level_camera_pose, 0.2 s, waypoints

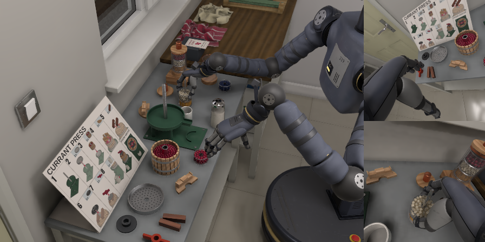R -4 1065 1421, -29 93 -24, -63 0 78, 49, tips 16 14 124, 23 77 125, 6 78 125, -10 43 56, -22 42 51. L 125 860 871, 0 100 0, 100 0 8, 96, tips 15 12 123, 21 -106 124, 4 -106 125, -13 -107 122, -28 -104 102. Camera 1129, -1 65 76, 100 2 0
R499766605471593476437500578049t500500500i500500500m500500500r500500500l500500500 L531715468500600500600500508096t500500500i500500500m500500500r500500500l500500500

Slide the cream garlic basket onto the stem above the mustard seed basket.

R499767605471593476437500578034t502525495i499489498m500487497l500500501 L531715468500600500600500509096
